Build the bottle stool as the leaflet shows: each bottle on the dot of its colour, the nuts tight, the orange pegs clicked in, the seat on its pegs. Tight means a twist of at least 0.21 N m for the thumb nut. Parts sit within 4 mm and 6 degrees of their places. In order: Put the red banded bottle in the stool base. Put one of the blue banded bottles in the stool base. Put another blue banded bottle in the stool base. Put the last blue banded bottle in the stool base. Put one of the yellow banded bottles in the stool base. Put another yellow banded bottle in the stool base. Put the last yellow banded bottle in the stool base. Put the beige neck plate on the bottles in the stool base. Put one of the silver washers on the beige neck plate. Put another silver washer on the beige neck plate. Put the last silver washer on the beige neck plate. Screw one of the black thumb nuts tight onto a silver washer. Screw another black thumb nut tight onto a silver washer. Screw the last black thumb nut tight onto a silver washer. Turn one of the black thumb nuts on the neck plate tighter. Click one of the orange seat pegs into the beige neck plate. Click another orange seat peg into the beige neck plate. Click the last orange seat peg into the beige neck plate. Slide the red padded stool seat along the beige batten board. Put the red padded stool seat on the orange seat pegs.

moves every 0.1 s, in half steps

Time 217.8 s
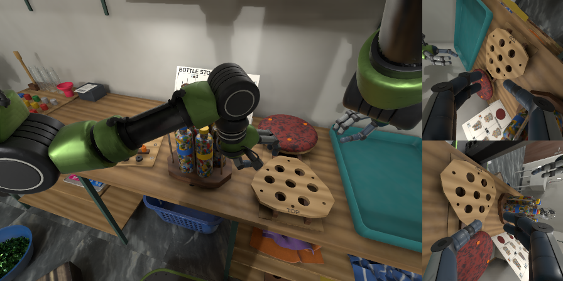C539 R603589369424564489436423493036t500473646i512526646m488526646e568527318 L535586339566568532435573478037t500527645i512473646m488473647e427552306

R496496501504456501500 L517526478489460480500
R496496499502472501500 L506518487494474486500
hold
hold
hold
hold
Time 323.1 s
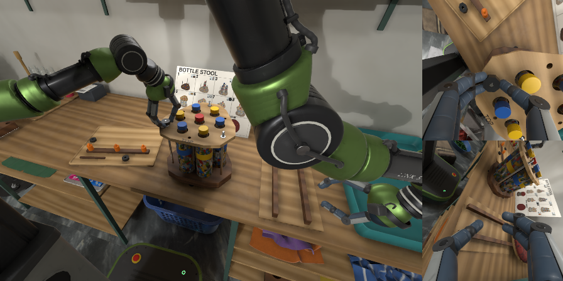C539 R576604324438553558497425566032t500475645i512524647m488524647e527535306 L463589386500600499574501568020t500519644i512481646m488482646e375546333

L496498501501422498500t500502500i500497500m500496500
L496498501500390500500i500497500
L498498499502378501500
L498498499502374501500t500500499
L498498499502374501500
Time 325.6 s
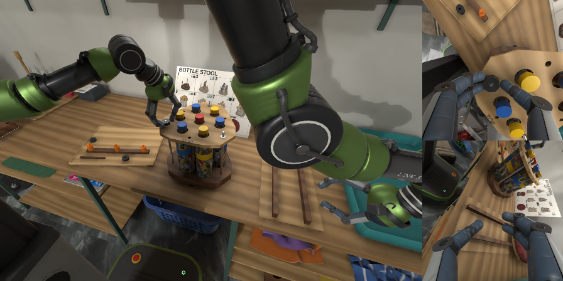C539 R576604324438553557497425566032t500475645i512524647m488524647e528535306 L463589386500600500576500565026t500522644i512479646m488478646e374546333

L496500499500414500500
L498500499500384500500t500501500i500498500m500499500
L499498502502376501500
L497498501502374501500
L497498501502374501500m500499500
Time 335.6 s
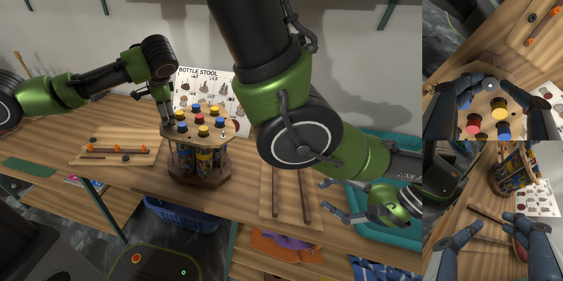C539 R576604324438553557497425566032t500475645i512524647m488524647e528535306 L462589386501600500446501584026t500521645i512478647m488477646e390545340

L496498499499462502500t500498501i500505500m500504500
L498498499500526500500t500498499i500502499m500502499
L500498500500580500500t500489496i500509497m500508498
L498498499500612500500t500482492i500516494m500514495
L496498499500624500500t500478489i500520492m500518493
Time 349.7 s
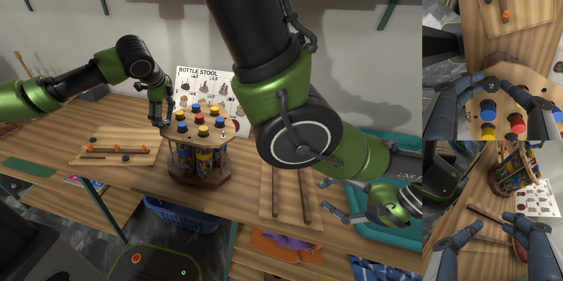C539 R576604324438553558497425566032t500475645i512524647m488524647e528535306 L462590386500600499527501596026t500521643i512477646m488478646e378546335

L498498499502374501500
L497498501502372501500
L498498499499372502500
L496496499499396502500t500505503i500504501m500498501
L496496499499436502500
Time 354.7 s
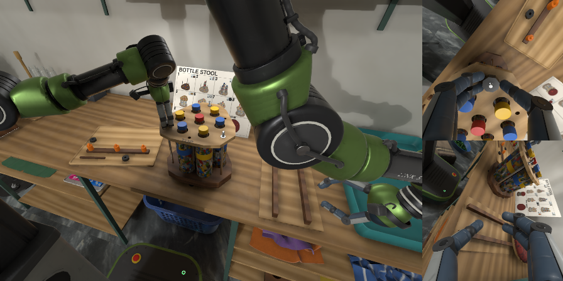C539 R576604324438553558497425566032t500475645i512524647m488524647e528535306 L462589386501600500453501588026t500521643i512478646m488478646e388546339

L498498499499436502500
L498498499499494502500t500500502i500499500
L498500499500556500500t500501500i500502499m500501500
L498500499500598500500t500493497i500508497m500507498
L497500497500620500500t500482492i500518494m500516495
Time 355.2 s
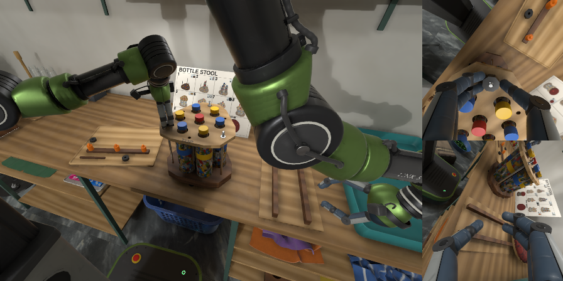C539 R576604324438553558497425566032t500475645i512524647m488524647e527536306 L462589386500600499471501596022t500519644i512480646m488480646e389545339

L498498499501626498500t500472486i500526490m500523491
L498498499501626498500t500472485i500525489m500523490
L498496499503626497500t500472485
L497496497503628497500t500473486i500524490m500522491
L497496497503604497500t500486494i500512496m500511496
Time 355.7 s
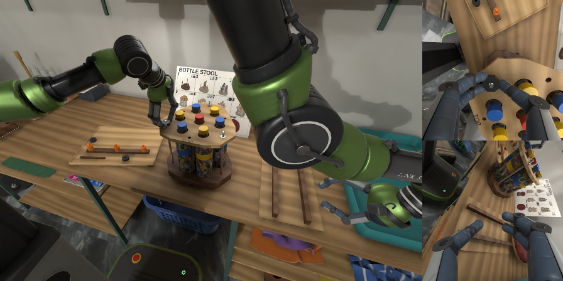C539 R576604324438553558497425566032t500475645i512524647m488524647e527535306 L463590386499600499561501579017t500517643i512483646m488482645e376546334

L496496499503564497500t500499500i500499500m500499500
L496496499501506496500t500501500i500498500m500498500
L496496501501446498500t500502500i500497500m500497500
L494498500498402499500t500502500
L496498501500382500500i500498500
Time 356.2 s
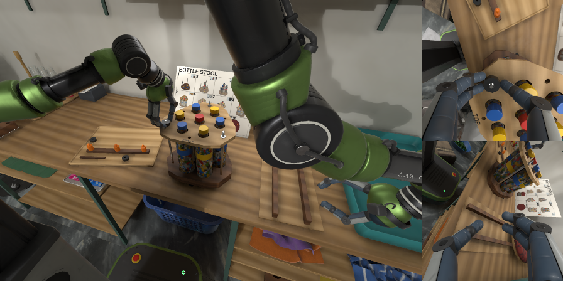C539 R576604324438553558497425566032t500475645i512524647m488524647e527535306 L462589386500600499544501590025t500522644i512480646m488478645e376546334

L498498499500376500500t500500499
L498498499502374501500
L498498499502372501500t500499500
L498498499501372503500t500499500
L498498499499396502500t500500502i500503500m500497501
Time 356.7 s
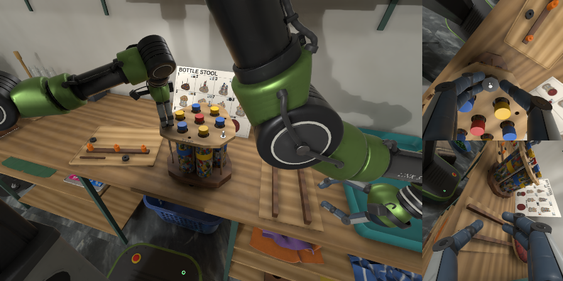C539 R576604324438553558497425566032t500475645i512524647m488524647e528535306 L462589386501600500452500588025t500520643i512479646m488478645e388545339

L498498499499436502500t500500502i500499500
L496498499499496502500t500499502m500498501
L498498499500556500500t500497499i500504499m500504499
L499498497500598500500t500484493i500515495m500514496
L499500497500620500500t500474486i500524491m500523492
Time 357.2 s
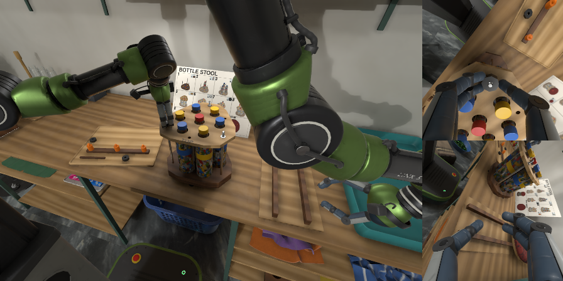C539 R576604324438553557497425566032t500475645i512524647m488524647e527536306 L462589386500600499471501596021t500518644i512480646m488480645e388545339

L499498497501626498500t500472484i500526489m500523491
L499498497501626498500t500472485i500526490m500523491
L499496497501626498500
L497496495503626499500i500524490
L497496497503604497500t500485494i500512496m500512497
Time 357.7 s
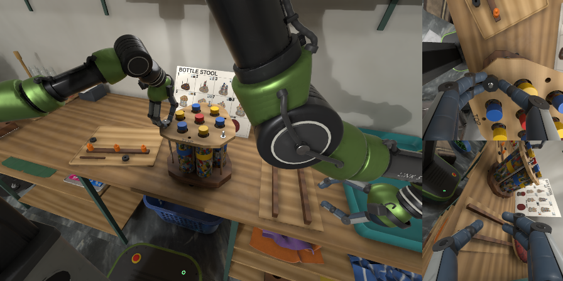C539 R576604324438553557497425566032t500475645i512524647m488524647e528535306 L463590386499600499561502579018t500517643i512482646m488481645e377546334

L497496497503564497500t500499500i500499500m500499500
L496496499501528496500t500501500i500498500m500498500
L496498499t500502500i500497500m500497500
Lt500501499
hold
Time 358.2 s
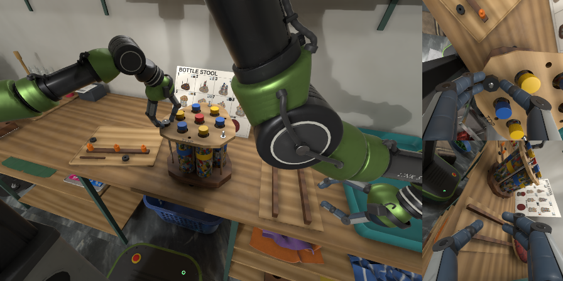C539 R576604324438553558497425566032t500475645i512524647m488524647e527535306 L463589386500600500575500566025t500521643i512479646m488477646e374546333

Lm500500499
Lm500501500
L497486497t500502500i500498500m500499500
L497462497
L490446499500496500500
L478442504500488500500t500503501i500497500m500498500
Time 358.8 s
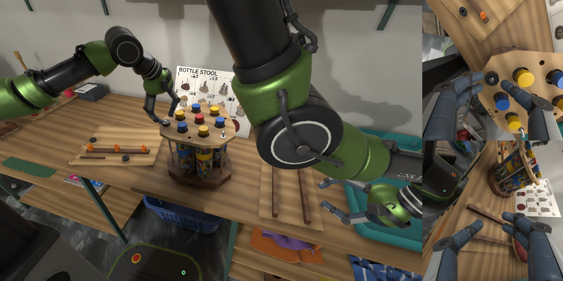C539 R576604324438553558497425566032t500475645i512524647m488524647e528535306 L462583386501600500574500567029t500522643i512477646m488477646e375546333

L462454507500476500500t500504502i500497500m500497501
L447472509500464500500t500504502i500497500
L438488510498458499500t500503501m500498501
L434496511498454499500t500502500
L434500511499454502500t500502500m500499500
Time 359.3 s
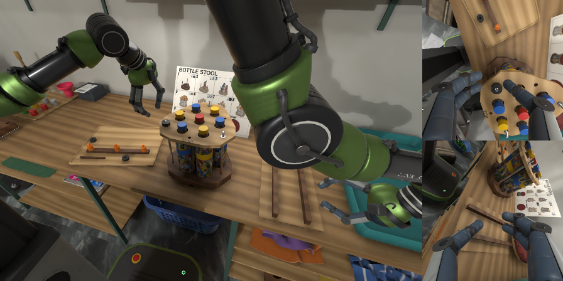C539 R576604324438553558497425566032t500475645i512524647m488524647e528535306 L450578389501600499553500585036t500527645i512474646m488474647e370546330

L436502512499452502500
L438508510499452502500
L440514511500454500500
L443522509500454500500
L447526509500454500500
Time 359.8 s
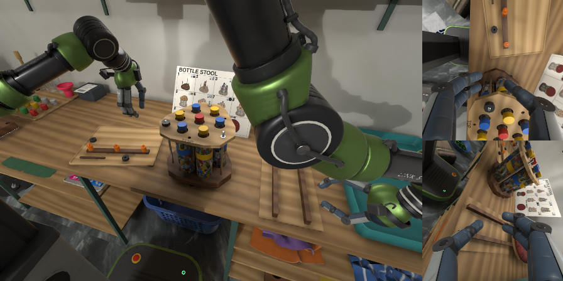C539 R576604324438553558497425566032t500475645i512524647m488524647e528535306 L438581391502600499519501598037t500528645i512474646m488473646e365545326

L451532508499454502500
L456538507499454502500
L458544506499452502500
L462548507500452500500
L465552506500454500500
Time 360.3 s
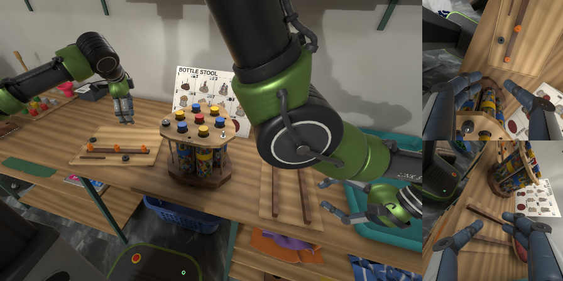C539 R576604324438553558497425566032t500475645i512524647m488524647e528535306 L429591393502600498483502599037t500528645i512474646m488473646e363545324

L467554505500454500500
L467556505500454500500
L467556505499454502500
L469556505499454502500
L470556503500452500500
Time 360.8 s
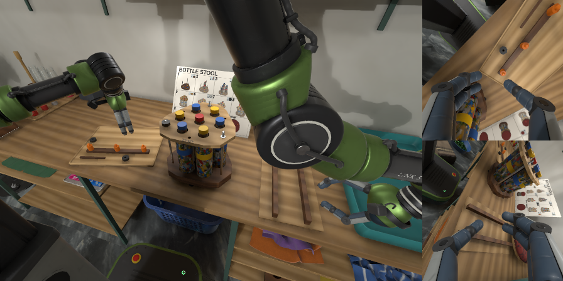C539 R576604324438553558497425566032t500475645i512524647m488524647e528535306 L422603395502600498450502587037t500528645i512474646m488473646e364545324

L472556504500452500500
L470554503500454500500
L469554505500454500500
L469556505500454500500
L469558505500454500500
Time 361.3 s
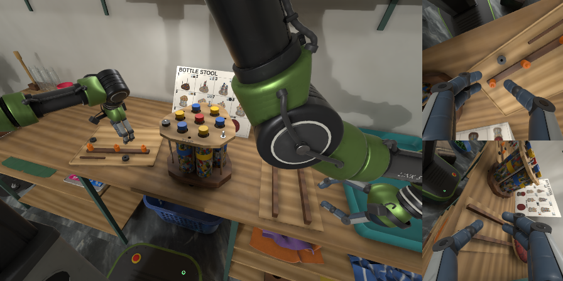C539 R576604324438553558497425566032t500475645i512524647m488524647e528535306 L416616396503600499423503563037t500528645i512474646m488473646e367545325

L469558505498454499500
L469560505498454499500
L469564505498454499500
L472566504499460502500
L479564502499472502500
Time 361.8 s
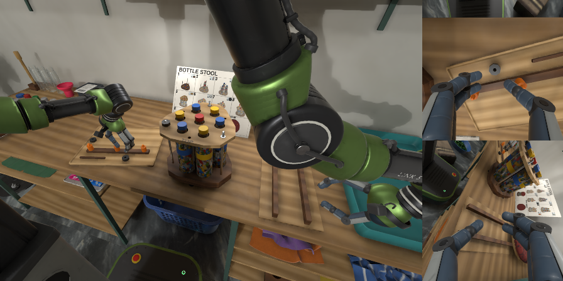C539 R576604324438553558497425566032t500475645i512524647m488524647e528535306 L410630397503600499406503535037t500528645i512474646m488473646e371546329

L488550498500484500500
L494528498
hold
hold
hold
hold
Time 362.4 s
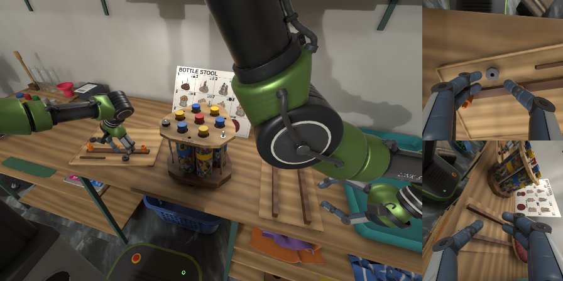C539 R576604324438553558497425566032t500475645i512524647m488524647e528535306 L409635397503600499405503530037t500528645i512474646m488473646e373546330

hold
hold
L497500501
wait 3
L497512495
L496524492
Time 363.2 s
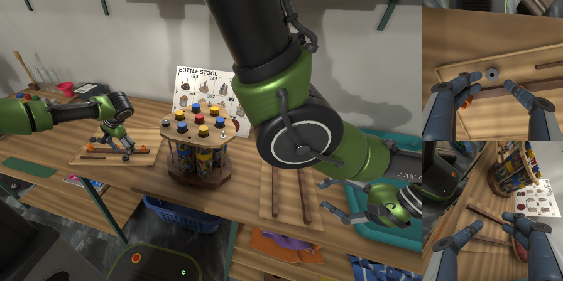C539 R576604324438553558497425566032t500475645i512524647m488524647e528535306 L409636397503600499405503530037t500528645i512474646m488473646e373546331

L496530492
L497528495
L497526497
L498524499
L498518499
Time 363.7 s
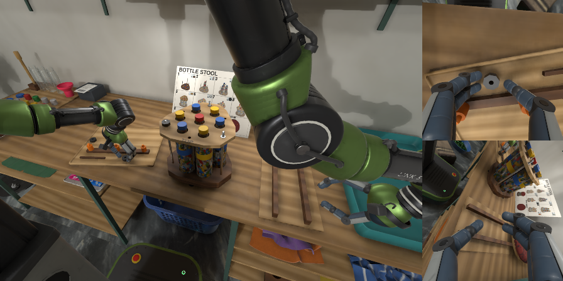C539 R576604324438553558497425566032t500475645i512524647m488524647e528535306 L409642397503600499405503530037t500528645i512474646m488473646e375546332

hold
hold
Lt500497500i500503500m500504500
Lt500493500i500506500m500507500
Lt500492498i500506499m500506499
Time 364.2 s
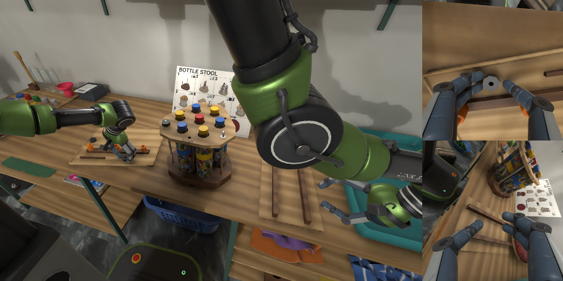C539 R576604324438553558497425566032t500475645i512524647m488524647e528535306 L409643397503600499405503530030t500525645i512477646m488477646e375546333

Lt500480493i500515496m500515496
Lt500470486i500524491m500523491
Lt500472485i500525490m500523490
L496496499t500473487i500525490m500524490
L496486499
